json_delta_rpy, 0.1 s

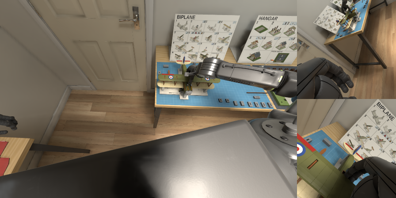R 459 -331 928, -1 0 -100, 96 -27 -1, 47, tips 13 10 105, 20 69 105, 5 69 105, -8 33 50, -18 33 45. L 303 448 1043, 0 0 -100, -50 87 0, 14, tips 12 -26 104, 20 -53 105, 5 -53 105, -8 -34 55, -18 -33 50. Base. Head -12 62. Camera 116 -14 1424, 46 -10 -88, -22 -98 0

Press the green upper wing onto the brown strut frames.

{"right": {"position": {"x": 0.1, "y": -0.2, "z": -0.9}, "grip": 0.48, "thumb": {"thumb_x": -0.1, "thumb_y": -7.9, "thumb_z": 1.1}, "index": {"index_x": 0.6, "index_y": 4.7, "index_z": 0.6}, "middle": {"middle_x": 0.2, "middle_y": 4.5, "middle_z": 1.2}}}
